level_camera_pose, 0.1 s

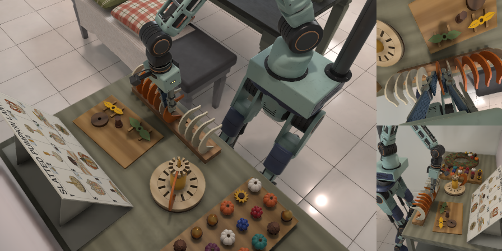R -17 811 715, 12 99 10, -66 1 76, 16. Base. Camera 939, 4 79 61, 100 -6 0
R496703429512599510434501576016 B500500500

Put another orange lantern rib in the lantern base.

R496703429512599510434501575000
